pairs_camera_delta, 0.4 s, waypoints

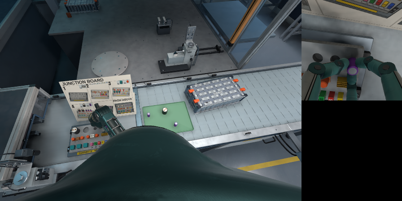R -300 164 825, 0 50 87, 98 19 -11, 15, tips 0 -14 152, 14 8 152, -14 8 152. Base. Camera 855, 0 -50 -87

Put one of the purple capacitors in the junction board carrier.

position x=+0 y=+1 z=+2 grip=-15 thumb thumb_x=+0 thumb_y=+4 thumb_z=-2 index index_x=-6 index_y=-3 index_z=-3 middle middle_x=+7 middle_y=-3 middle_z=-3 | base forward=+0 left=+0 turn_left=+0.0
